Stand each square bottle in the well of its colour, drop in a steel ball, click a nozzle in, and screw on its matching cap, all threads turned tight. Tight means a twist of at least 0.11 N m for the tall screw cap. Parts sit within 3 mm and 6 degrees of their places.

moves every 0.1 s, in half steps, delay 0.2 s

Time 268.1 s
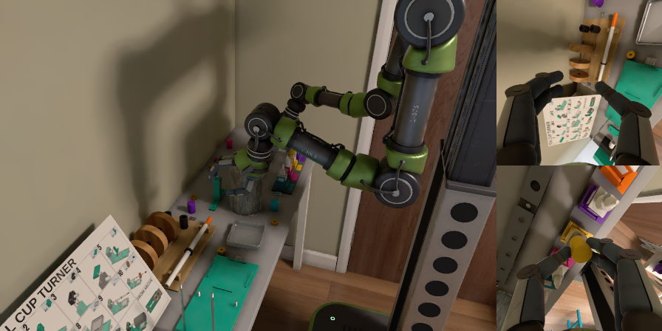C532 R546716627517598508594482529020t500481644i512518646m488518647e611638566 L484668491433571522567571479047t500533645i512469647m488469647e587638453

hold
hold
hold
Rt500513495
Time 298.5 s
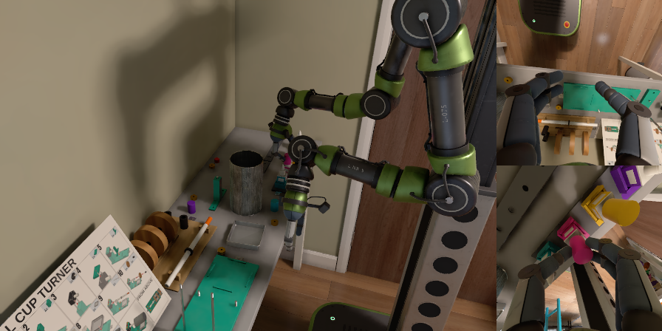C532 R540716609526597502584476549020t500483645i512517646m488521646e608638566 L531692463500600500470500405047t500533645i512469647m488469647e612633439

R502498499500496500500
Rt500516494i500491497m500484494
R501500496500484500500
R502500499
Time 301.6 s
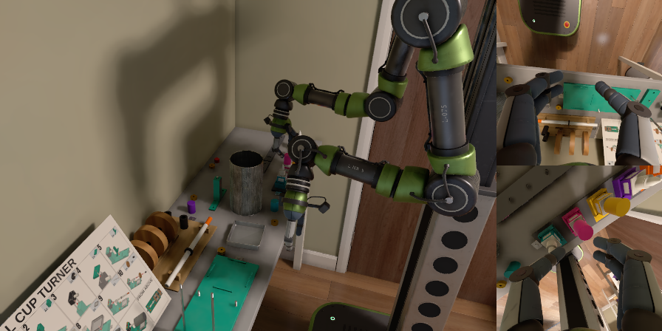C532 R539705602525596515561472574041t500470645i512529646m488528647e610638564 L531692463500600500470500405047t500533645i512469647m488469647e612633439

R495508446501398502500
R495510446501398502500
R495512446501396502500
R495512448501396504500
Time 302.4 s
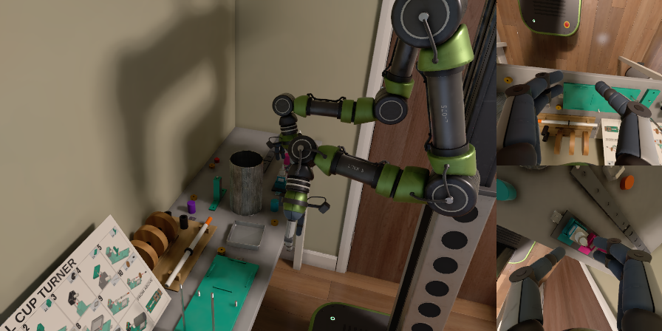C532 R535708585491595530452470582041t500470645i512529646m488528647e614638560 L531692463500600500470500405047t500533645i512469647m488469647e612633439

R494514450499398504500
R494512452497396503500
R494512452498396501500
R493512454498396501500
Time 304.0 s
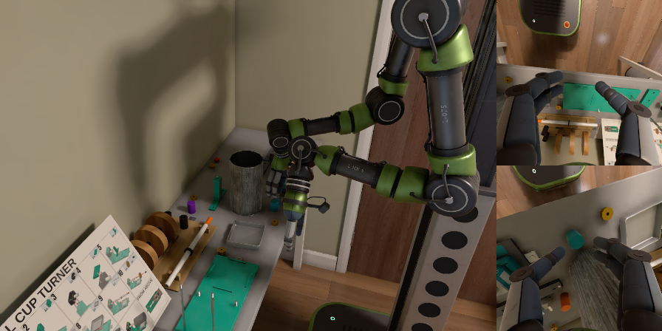C532 R527722556487596476454473415041t500470645i512529646m488528647e609638559 L531692463500600500470500405047t500533645i512469647m488469647e612633439

hold
hold
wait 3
R503500503
hold
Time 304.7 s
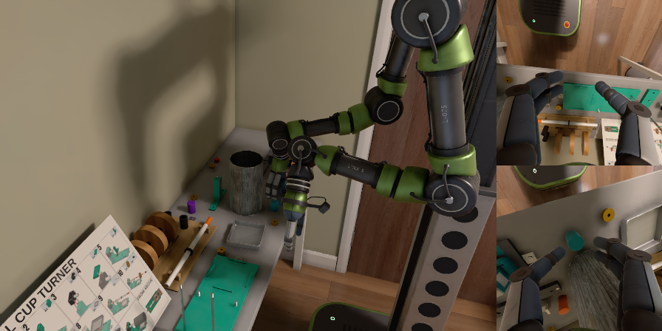C532 R527723556488596476455473415041t500470645i512529646m488528647e608638559 L531692463500600500470500405047t500533645i512469647m488469647e612633439

hold
hold
R502502501
R502508499
R501520498
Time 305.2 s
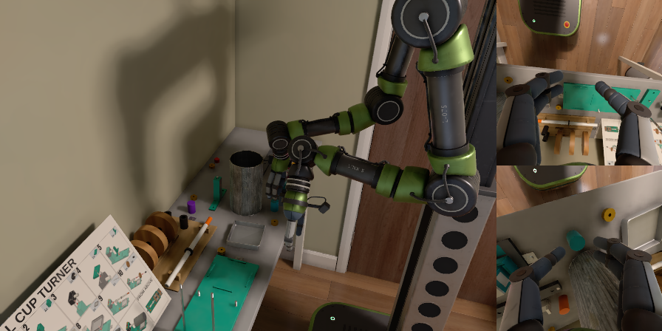C532 R527723556488596476455473415041t500470645i512529646m488528647e608638559 L531692463500600500470500405047t500533645i512469647m488469647e612633439

R501532498
R501538498
R501538498
R500528500
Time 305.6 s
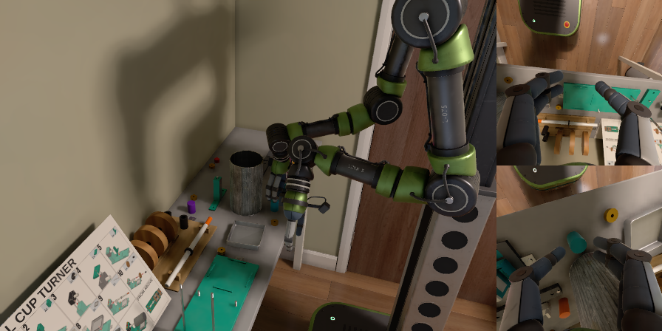C532 R527726556488596476455473415041t500470645i512529646m488528647e607638559 L531692463500600500470500405047t500533645i512469647m488469647e612633439

R502518501
hold
hold
hold
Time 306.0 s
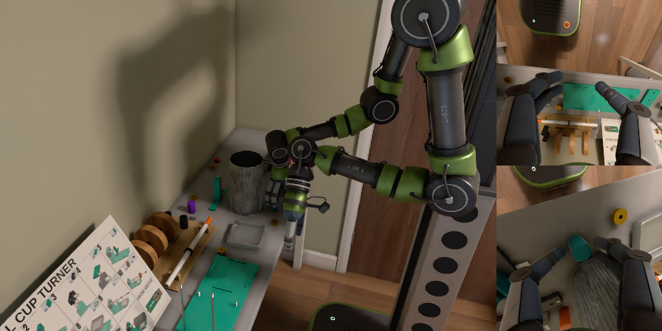C532 R526731556488596476455473415041t500470645i512529646m488528647e604638559 L531692463500600500470500405047t500533645i512469647m488469647e612633439

hold
R502500499499500502500t500504500i500496500m500495500
R503500497
Rt500504500m500495500
Rt500504500i500496500m500495500
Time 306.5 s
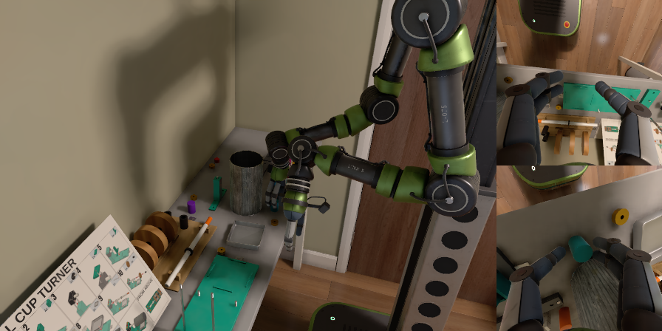C532 R527732556487596475455472415036t500473645i512526646m488525647e604638559 L531692463500600500470500405047t500533645i512469647m488469647e612633439

Rt500504500i500496500m500495500
Rt500504500m500495500
Rt500504500i500496500m500495500
Rt500504500m500495500
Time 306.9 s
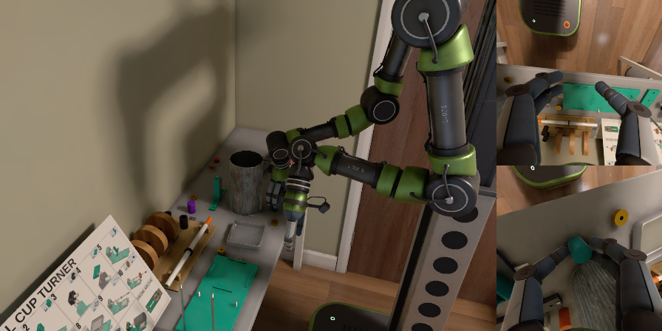C532 R527732556487596475455472415027t500477645i512522646m488520647e605638559 L531692463500600500470500405047t500533645i512469647m488469647e612633439

R502494501t500499500i500496501m500500499
R502486501500498500500i500496500m500500499
R503466505499492502500i500496500
R504446514499482502500i500495500
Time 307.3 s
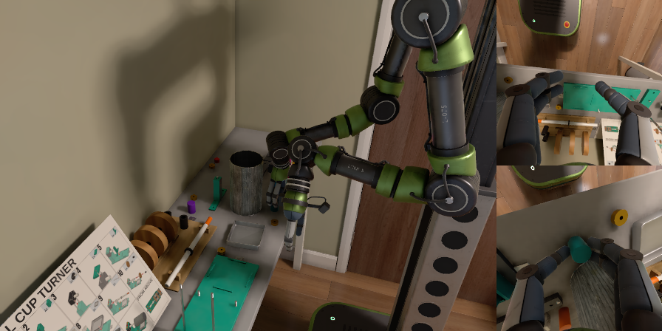C532 R527731556487596475456472415025t500477646i512519647m488519646e605638559 L531692463500600500470500405047t500533645i512469647m488469647e612633439

R508430536499458502500t500504499i500498500m500498500
R510424555499432502500t500508498i500497499m500495499
R516424572500412500500t500509498i500496498
R517428581500404500500t500508497i500495497m500495498
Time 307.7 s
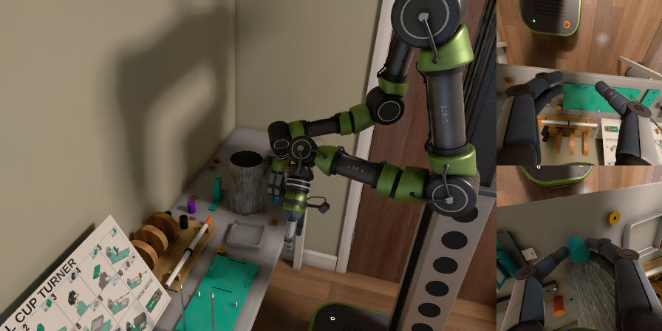C532 R528721560492596472475471408023t500478645i512517647m488518646e611638559 L531692463500600500470500405047t500533645i512469647m488469647e612633439

R518432585502400501500t500508497i500493497m500494498
R520436586504398501500t500509497m500493498
R521440584506398502500t500510497i500492498m500492498
R519446581505402504500
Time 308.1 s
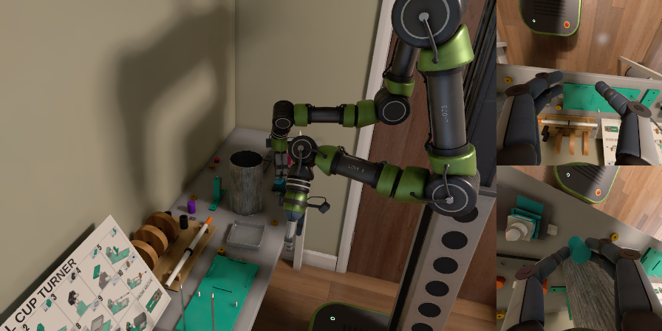C532 R530710573506596471522471407021t500479645i512517646m488518646e615638560 L531692463500600500470500405047t500533645i512469647m488469647e612633439

R517462574507412504500
R516478565507424504500t500510497i500492497m500492497
R513502548505444504500
R509518532503462503500
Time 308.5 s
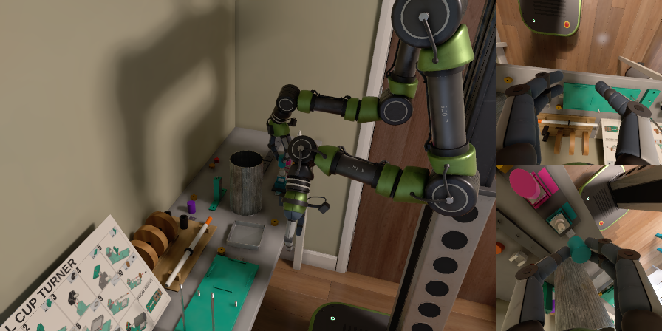C532 R534702587518597482572474435021t500479645i512517646m488518646e618639559 L531692463500600500470500405047t500533645i512469647m488469647e612633439

R505522516t500509497i500494498m500494498
R504516507502492501500t500507498i500495499m500495499
hold
hold
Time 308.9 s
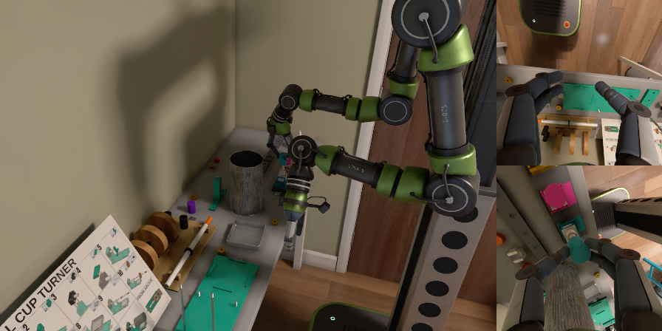C532 R535705592520597486582476448021t500479645i512517646m488517646e618639559 L531692463500600500470500405047t500533645i512469647m488469647e612633439

Ri500494498
R501500498
hold
hold
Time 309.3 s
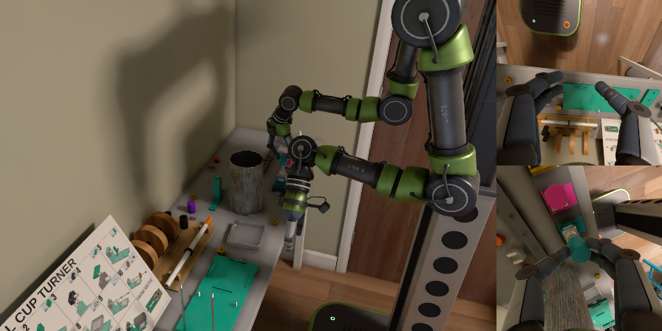C532 R535705592520597487582476448021t500479645i512517646m488518646e618639559 L531692463500600500470500405047t500533645i512469647m488469647e612633439

hold
R502502499502500501500
R502508499504500499500
R502516499
R501520498
R501522498
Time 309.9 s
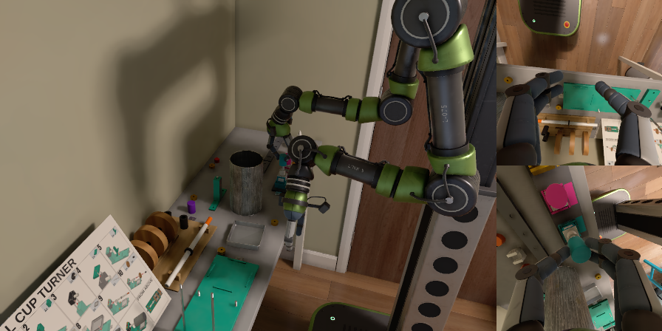C532 R535706592520597488582477448021t500479645i512517646m488518646e618639559 L531692463500600500470500405047t500533645i512469647m488469647e612633439

R501522498502502501500
R502518501502510501500
R502514501500522500500
R502510501500542500500
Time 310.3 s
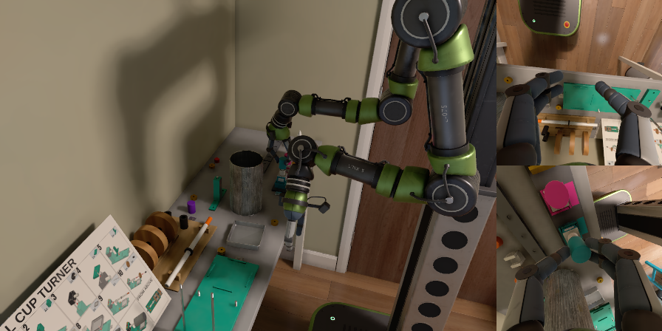C532 R535710591520597489581477447021t500479645i512517646m488518646e618639559 L531692463500600500470500405047t500533645i512469647m488469647e612633439

R502510501500560500500
R504510501500580500500
R504510501500596500500
R506512502500614500500
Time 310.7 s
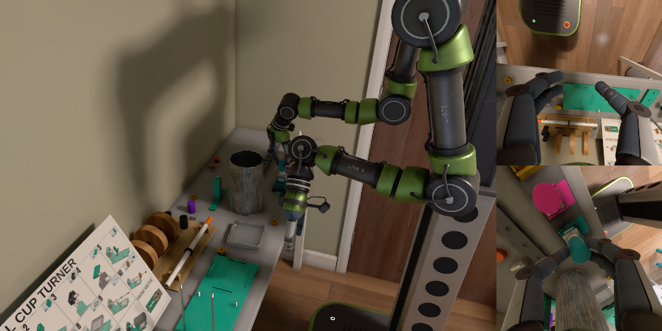C532 R535712592517597484565477428021t500479645i512517646m488518646e617639560 L531692463500600500470500405047t500533645i512469647m488469647e612633439

R506512502502628501500t500508498i500494498m500493498
R504508501502638501500t500509497i500493497m500492497
R504504501502644499500t500510497i500492497m500491497
R504502499501646498500
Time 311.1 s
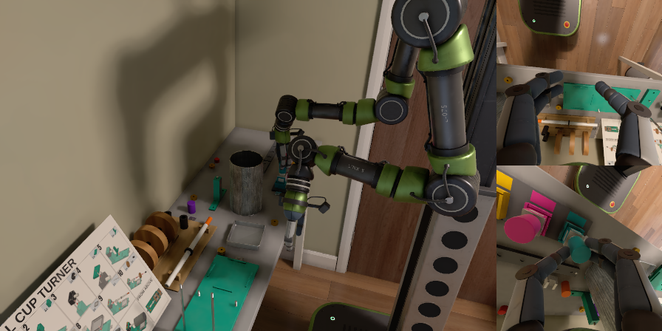C532 R535714591505597477516476404021t500479645i512517646m488518646e615638560 L531692463500600500470500405047t500533645i512469647m488469647e612633439

R504502499500646500500
R504502499500644500500
R505502497498644499500
R506502495498646499500
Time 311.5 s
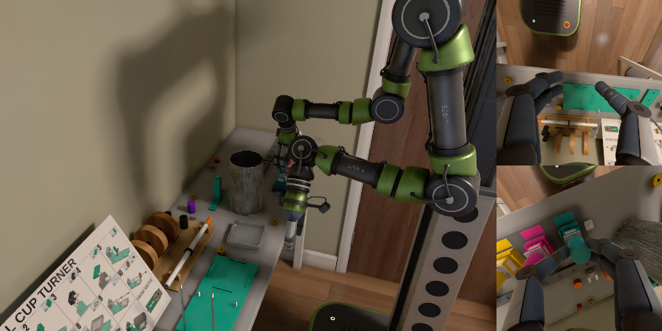C532 R535715592484597483431477432021t500479645i512516646m488517646e611638562 L531692463500600500470500405047t500533645i512469647m488469647e612633439

R504502495498646499500
R504502495498646499500
R501502496498646499500
R499502496498646501500
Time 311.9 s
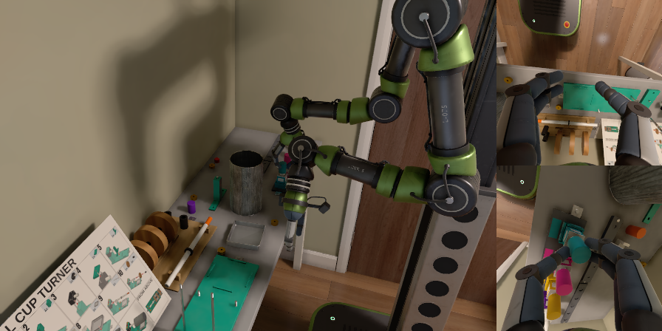C532 R535715591476597498403476497021t500479645i512516646m488517646e610638562 L531692463500600500470500405047t500533645i512469647m488469647e612633439

R499502496498646501500
R499502496498646501500
R497502495497646503500
R497502495497646503500
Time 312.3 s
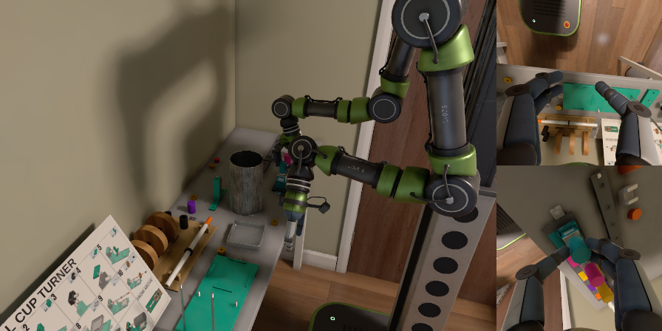C532 R535715591483597517434476571021t500479645i512516646m488517646e611638562 L531692463500600500470500405047t500533645i512469647m488469647e612633439

R497502497497646503500
R496502499499648504500
R496502499499648502500
R498502499499646502500
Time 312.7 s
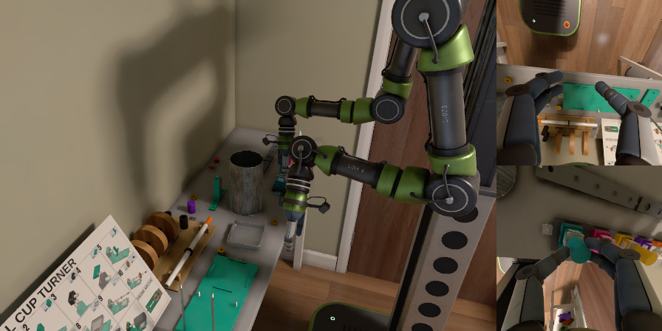C532 R535715591504597524520476595021t500479645i512516646m488517646e614638561 L531692463500600500470500405047t500533645i512469647m488469647e612633439

R498502501501646504500
R498502501501646504500
R498502501501642504500
R498502501501616504500
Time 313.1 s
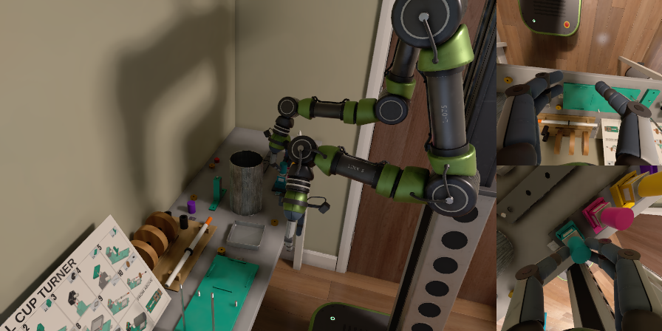C532 R535715591519597515579475556021t500479645i512516646m488517646e616639560 L531692463500600500470500405047t500533645i512469647m488469647e612633439

R498502501501586504500
R500502500501550502500
R500502500
hold
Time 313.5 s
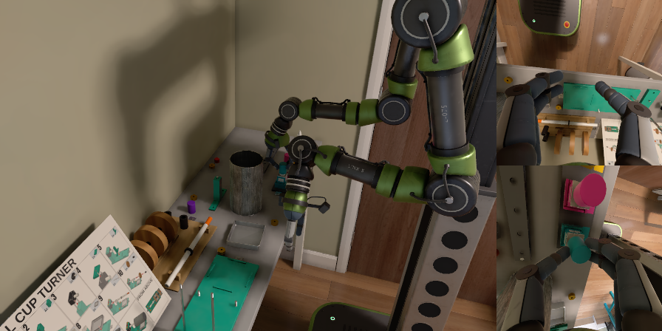C532 R535715591523597498596477486021t500479645i512516646m488517646e617639559 L531692463500600500470500405047t500533645i512469647m488469647e612633439

hold
hold
hold
hold
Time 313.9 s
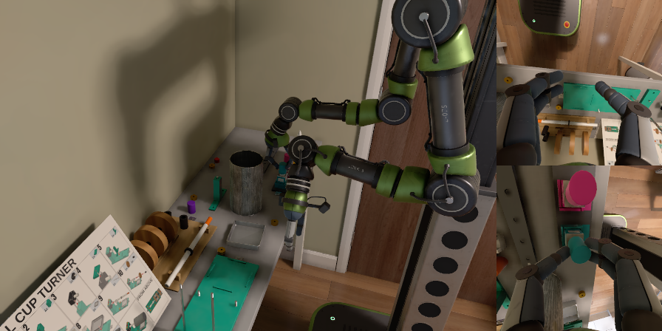C532 R535715591523597497595477480021t500479645i512516646m488517646e617639559 L531692463500600500470500405047t500533645i512469647m488469647e612633439

R501500498t500507498i500495499m500493498
R501500498500496500500t500503499i500498499m500498499
R501500498500486500500t500499500i500501500m500501500
R501500498499470502500t500498500i500502500m500502500
R502500499499442502500t500497500i500503500m500503500
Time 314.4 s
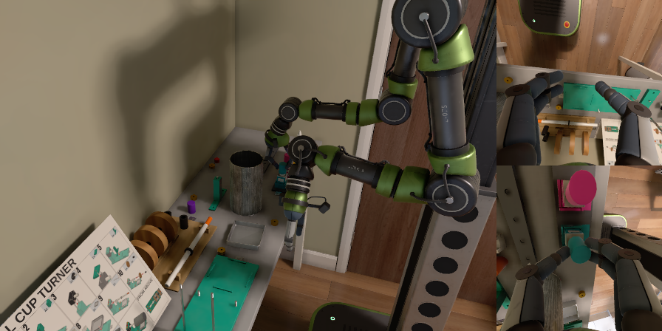C532 R535715591523597498595477481022t500479645i512517646m488518646e617639559 L531692463500600500470500405047t500533645i512469647m488469647e612633439

R503500497500412500500t500496500i500504500m500504500
R503498497500386500500
R501498496499368502500i500504500m500504500
R503498497499360502500i500503500
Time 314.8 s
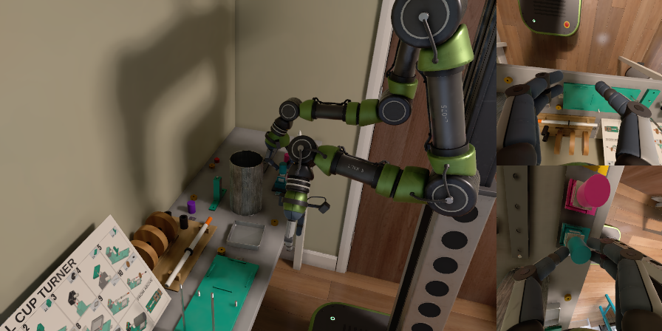C532 R535715591523597504597476508028t500476645i512520646m488521646e618639559 L531692463500600500470500405047t500533645i512469647m488469647e612633439

R503500497499356502500i500503500
R502500499499354502500
R502500499498354501500m500501500
R502498499498354499500
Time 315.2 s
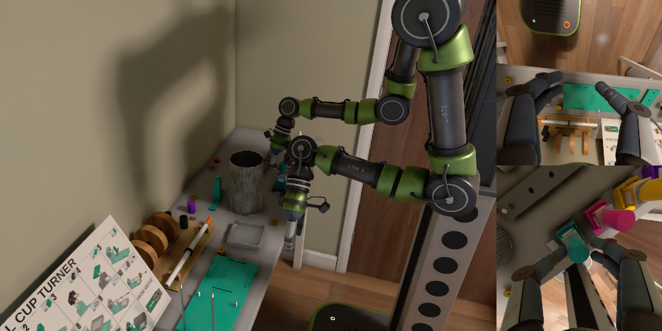C532 R535715591514597520562476575033t500474645i512524646m488524646e616639560 L531692463500600500470500405047t500533645i512469647m488469647e612633439

R504498499500356500500
R504498499500356500500i500501500
R504498501500356500500
R504498501499354498500
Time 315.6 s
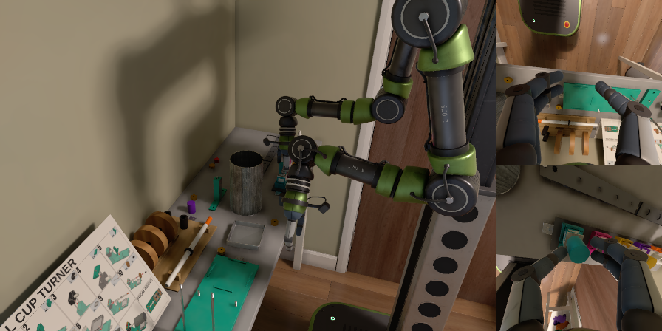C532 R535715591491597523474476593034t500474645i512525646m488525646e613638561 L531692463500600500470500405047t500533645i512469647m488469647e612633439

R504500501499354498500
R504500501501354498500
R501500502501356498500
R501498502501356498500
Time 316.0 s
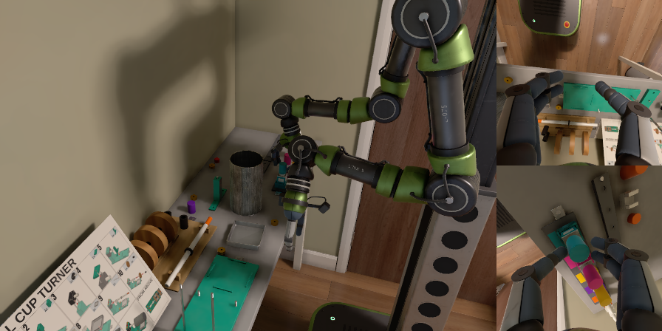C532 R535715592477597508412476542035t500474645i512526646m488525646e610638562 L531692463500600500470500405047t500533645i512469647m488469647e612633439

R501498502501354498500
R502498501500354500500
R500498500500354500500
R500498500502354501500
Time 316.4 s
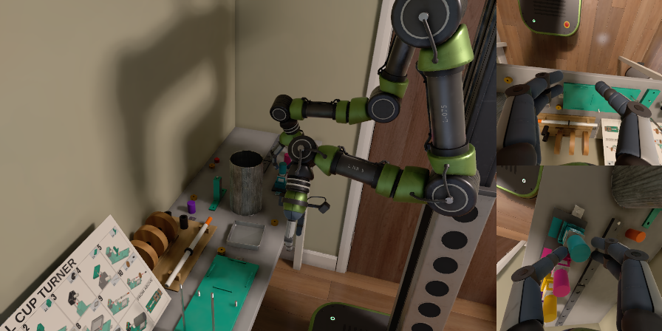C532 R535715592479597489411476461035t500474645i512526646m488525646e610638562 L531692463500600500470500405047t500533645i512469647m488469647e612633439

R500500500502354499500
R500500500502354499500
R500498500502356501500
R498498499501356502500
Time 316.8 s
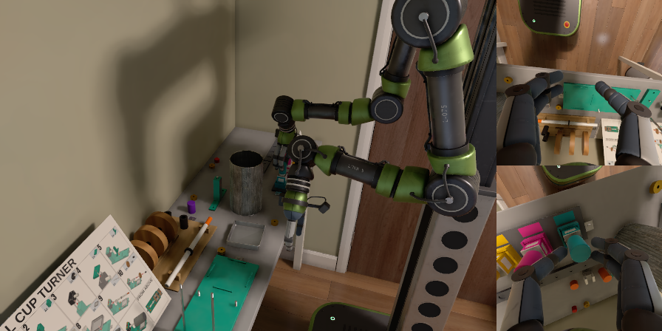C532 R535715591495597477471476407035t500474645i512526646m488525646e613638561 L531692463500600500470500405047t500533645i512469647m488469647e612633439

R500498500501362502500
R500500500502392501500
R500498500502428501500
R502498501502464501500
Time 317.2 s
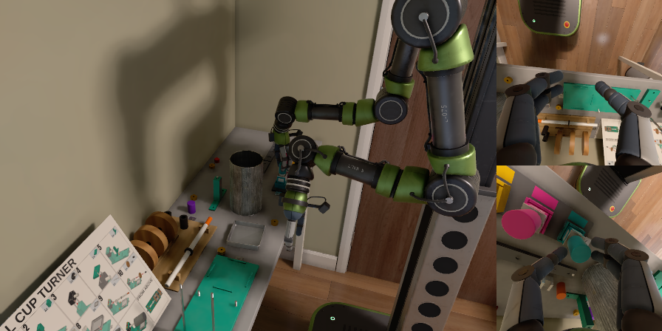C532 R535715591514597480549476416035t500474645i512526646m488525646e616639560 L531692463500600500470500405047t500533645i512469647m488469647e612633439

hold
R502500501499496502500
hold
R502500499
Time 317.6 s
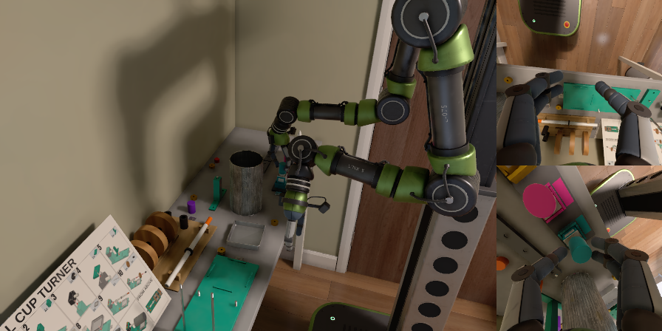C532 R535715592518597485567477429035t500474645i512526646m488525646e616639560 L531692463500600500470500405047t500533645i512469647m488469647e612633439

R502500499500500500500
hold
Rt500503500i500497500m500497500
Rt500504500i500496500m500496500
R502498499500502500500
Rt500504500i500496500m500496500
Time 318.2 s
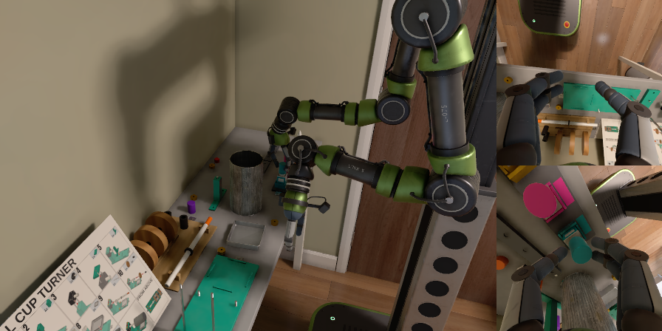C532 R535715592517597485567477429034t500474645i512525646m488525646e616639560 L531692463500600500470500405047t500533645i512469647m488469647e612633439

R502500499500504500500t500504500i500496500m500496500
Ri500496500m500496500
R502500501500506500500t500499500i500496500m500501500
R502500501500522500500t500503499i500499499m500498499
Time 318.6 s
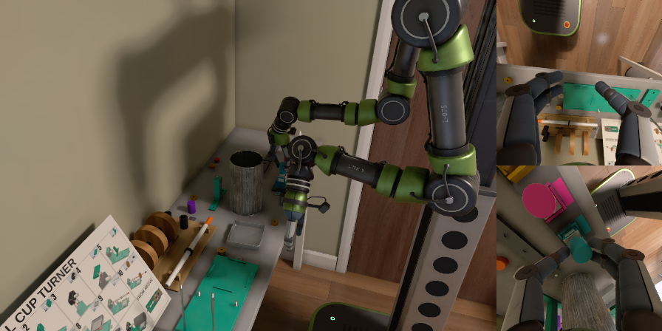C532 R535715592517597484566477429024t500479645i512520646m488520646e616639560 L531692463500600500470500405047t500533645i512469647m488469647e612633439

R502500501500546500500t500509497i500494498m500493498
R504500501500580500500t500513496i500493498m500491498
R506500502500612500500t500510497i500494498m500493498
R506500502500632500500t500510497i500492498m500492498
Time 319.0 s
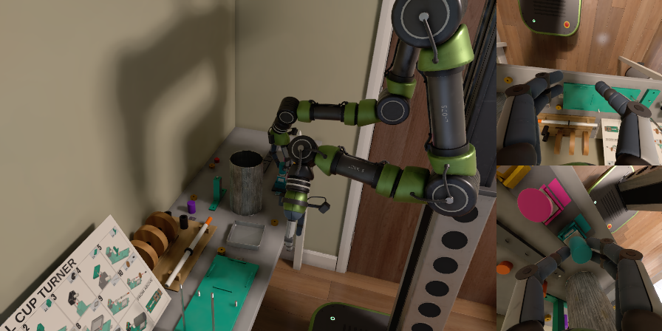C532 R535715592514597482553477419022t500480645i512519646m488519646e616639560 L531692463500600500470500405047t500533645i512469647m488469647e612633439

R506500502500642500500t500512496i500491497m500490497
R504500499500644500500t500513495i500489496m500489496
R504500499501646498500t500515494i500488496m500488496
R504500499501646498500
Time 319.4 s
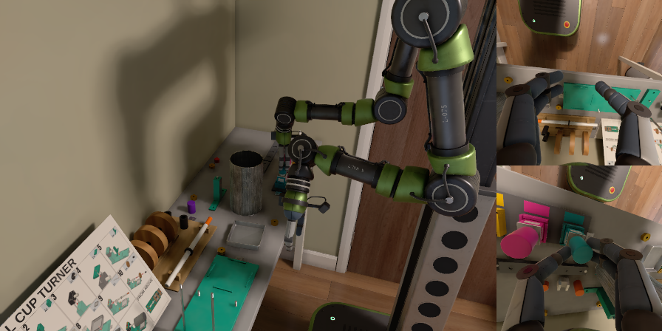C532 R535716592497597476483476404021t500481645i512519646m488519646e613638561 L531692463500600500470500405047t500533645i512469647m488469647e612633439

R504500499501646498500
R505500497500644500500t500514495
R503500497500644500500
R503500497498644499500
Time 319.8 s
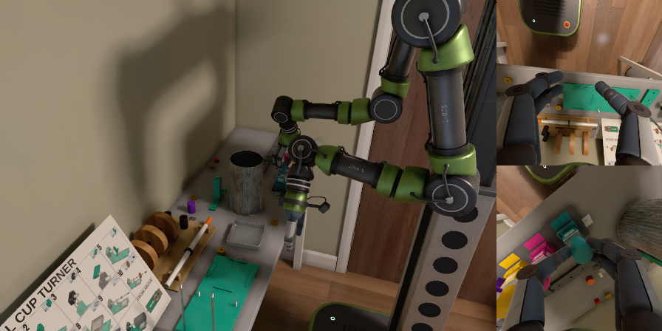C532 R535716592480597487416476451021t500481644i512519646m488519646e611638562 L531692463500600500470500405047t500533645i512469647m488469647e612633439

R501500496498646499500
R501500496498646499500
R501500496498646499500
R501500498498646499500
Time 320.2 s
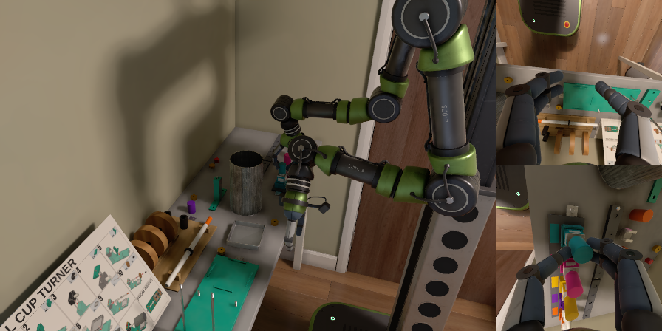C532 R535716591476597503405476521021t500481644i512519646m488519646e610638562 L531692463500600500470500405047t500533645i512469647m488469647e612633439

R501500498498646499500
R499500498498646499500
R499500498500642500500
R501500498500622500500
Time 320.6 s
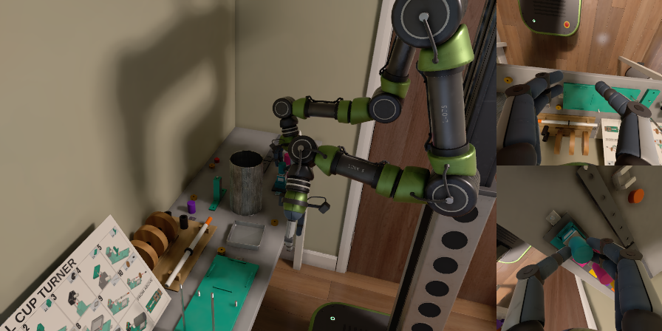C532 R535716591489597521463476590021t500481644i512519646m488519646e612638562 L531692463500600500470500405047t500533645i512469647m488469647e612633439

R501500498499598502500
R501500498499580502500
R502500501499574502500
R502500501500572500500
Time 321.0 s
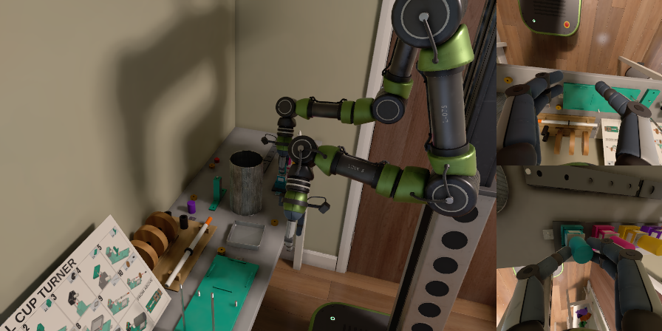C532 R535716591504597523523477594021t500481644i512519646m488519646e614638561 L531692463500600500470500405047t500533645i512469647m488469647e612633439

R500500500500568500500
R500500500500556500500m500487495
R502500501499540502500
R502500501501530502500
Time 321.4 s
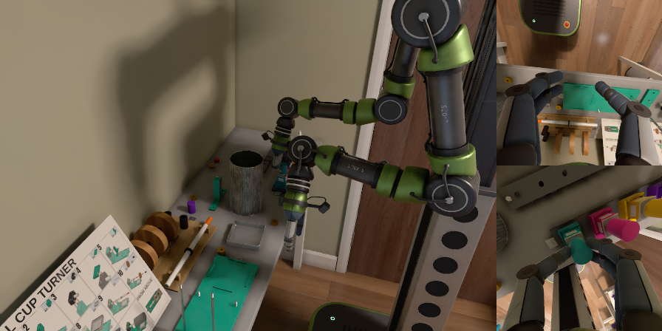C532 R535716591514597519563477574020t500481644i512517646m488519646e616638560 L531692463500600500470500405047t500533645i512469647m488469647e612633439

R502500501502526501500
R502498499500496500500
hold
hold
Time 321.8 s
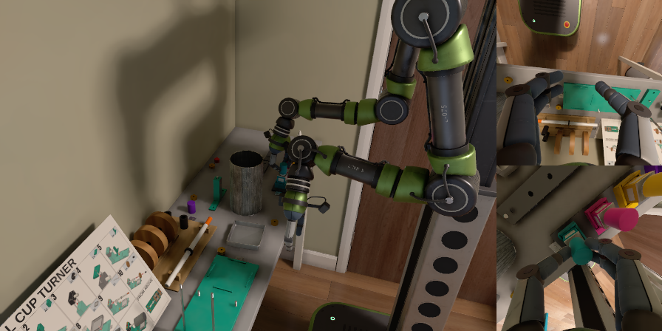C532 R535716591516597516575477562020t500481644i512517646m488519646e616639560 L531692463500600500470500405047t500533645i512469647m488469647e612633439

hold
hold
Rt500509497i500494498m500490497
R502500501t500503499i500498499m500497499
